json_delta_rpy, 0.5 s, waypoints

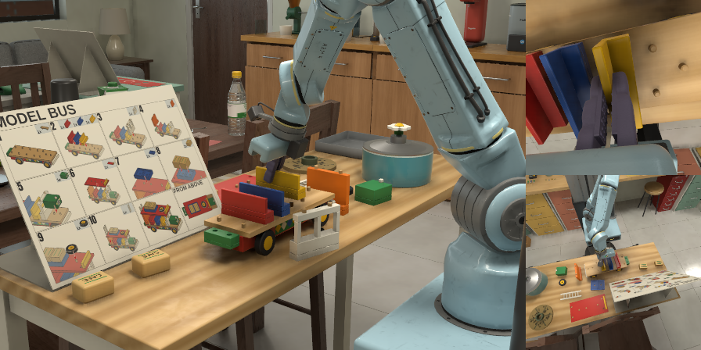R 493 -1 117, 33 0 -94, 1 -100 1, 6. Camera -273 1010 485, 59 -76 -28, -79 -62 0

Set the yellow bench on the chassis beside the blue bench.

{"arm": {"position": {"x": 0.8, "y": 0.6, "z": -6.0}, "rotation": {"roll": 0.0, "pitch": 0.0, "yaw": 0.6}, "grip": 0.00}}
